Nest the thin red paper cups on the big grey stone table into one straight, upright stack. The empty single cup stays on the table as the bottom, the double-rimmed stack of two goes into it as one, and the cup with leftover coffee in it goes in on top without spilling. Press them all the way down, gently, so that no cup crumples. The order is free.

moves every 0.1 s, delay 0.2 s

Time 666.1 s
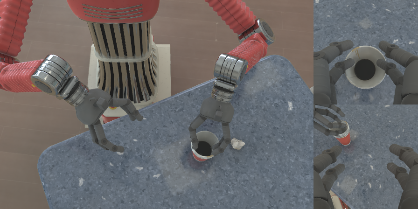C567 R486706314568563462452500412079t518452647i518548647m482547647r482452647e388717367 L543730312477566428405500531042t518529647i518471646m482470646r482531647e594737411

L507466524t500507500i500492500m500494500r500505499
L509467531501500500500t500510500i500490500m500492500r500508499
L511469536t500511500i500489500m500490500r500510499
L511473534t500511500i500488500m500489500r500511500
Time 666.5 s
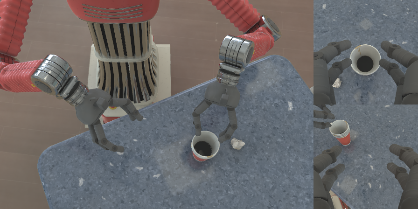C567 R486705314568563462452500412079t518452647i518548647m482547647r482452647e388717367 L546717322477566428405500530055t518536647i518465646m482464647r482536647e599731412

L509478529t500509500i500490500m500491500r500509500
L506484521501500500500
L504489514
L502494508
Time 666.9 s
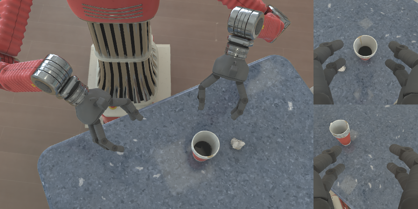C567 R486705314568563462452500412079t518452647i518548647m482547647r482452647e388717367 L550707334477566429405500530078t518547647i518453647m482453647r482547647e605725418

hold
hold
hold
hold
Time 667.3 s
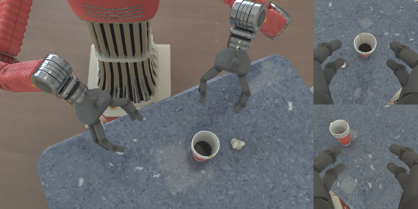C567 R486705314568563462452500412079t518452647i518548647m482547647r482452647e388717367 L550706336477567429405500530080t518548647i518452646m482452647r482548646e605725418

hold
hold
hold
L500498501
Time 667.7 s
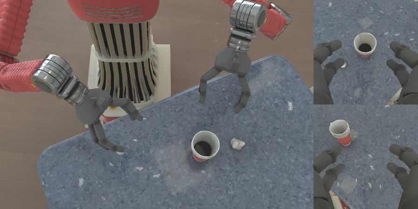C567 R486705314568563462452500412079t518452647i518548647m482547647r482452647e388717367 L550706336477567429405500530080t518548647i518452646m482452647r482548646e605725418

hold
hold
hold
hold
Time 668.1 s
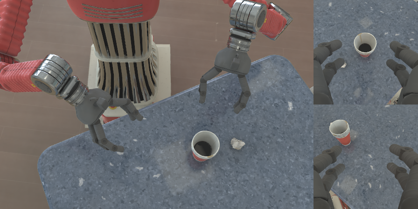C567 R486705314568563462452500412079t518452647i518548647m482547647r482452647e388717367 L550706336477567429405500530080t518548647i518452646m482452647r482548646e605725418

done
